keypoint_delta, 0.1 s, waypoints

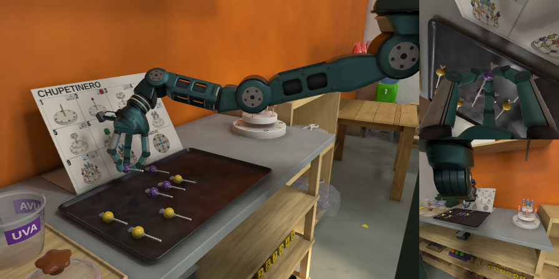R -225 353 805, -15 97 -19, 66 24 71, 19, tips 0 -18 153, 15 9 152, -15 9 152. Base. Camera 1237, 0 33 94, 100 1 0

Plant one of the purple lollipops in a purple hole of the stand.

R501481499507503512488496491t500507497i490494495m508495496 B500500500
